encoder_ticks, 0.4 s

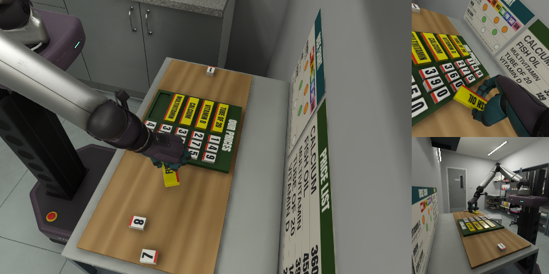R joints 68 56 46 107 -12 12 -57, 505 -157 73, 0 0 -100, 90 43 0, 31, tips 15 24 124, 24 70 126, 7 70 125, -10 41 58, -21 41 53. Torso joints 781. Base. Camera 642 -515 682, -8 61 -79, 97 22 7
2816,2684,2567,3266,1915,2181,1395,31,15,24,124,24,70,126,7,70,125,-10,41,58,-21,41,53,781,0,0,2048

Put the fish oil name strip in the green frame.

2834,2788,2690,3209,1811,2474,1118,16,17,43,119,23,60,123,6,61,122,-10,42,56,-21,41,51,781,0,0,2048
